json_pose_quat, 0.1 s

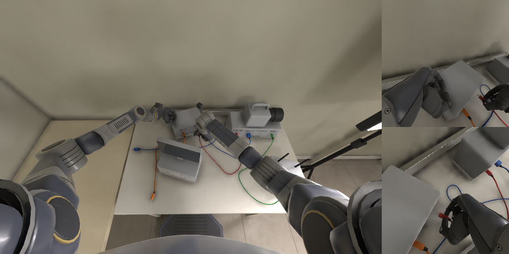R 532 -39 49, 7 53 -84, 29 -82 -49, 0, tips 18 36 106, 19 56 108, 7 45 63, -10 43 56, -22 42 51. L 594 85 107, -15 -66 -74, -99 11 11, 4, tips 17 -33 106, 18 -60 107, 6 -43 74, -10 -40 66, -22 -39 60. Base. Head 0 56. Camera 98 2 777, 56 0 -83, 0 -100 0
{"right": {"position": [0.532, -0.039, 0.049], "rotation": [0.269, -0.951, -0.134, -0.074], "gripper": 0.000, "thumb": [0.018, 0.036, 0.106], "index": [0.019, 0.056, 0.108], "middle": [0.007, 0.045, 0.063], "ring": [-0.010, 0.043, 0.056], "little": [-0.022, 0.042, 0.051]}, "left": {"position": [0.594, 0.085, 0.107], "rotation": [0.301, 0.636, -0.682, 0.201], "gripper": 0.004, "thumb": [0.017, -0.033, 0.106], "index": [0.018, -0.060, 0.107], "middle": [0.006, -0.043, 0.074], "ring": [-0.010, -0.040, 0.066], "little": [-0.022, -0.039, 0.060]}, "base": [0.000, 0.000, 0.000], "head": [0.002, 0.978]}

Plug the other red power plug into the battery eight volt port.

{"right": {"position": [0.534, -0.039, 0.048], "rotation": [0.270, -0.951, -0.135, -0.074], "gripper": 0.001, "thumb": [0.019, 0.043, 0.103], "index": [0.020, 0.048, 0.103], "middle": [0.007, 0.045, 0.062], "ring": [-0.010, 0.043, 0.055]}, "left": {"position": [0.591, 0.083, 0.093], "rotation": [0.310, 0.635, -0.682, 0.188], "gripper": 0.013, "index": [0.013, -0.078, 0.114], "middle": [0.006, -0.044, 0.075], "ring": [-0.011, -0.040, 0.067], "little": [-0.021, -0.039, 0.060]}}
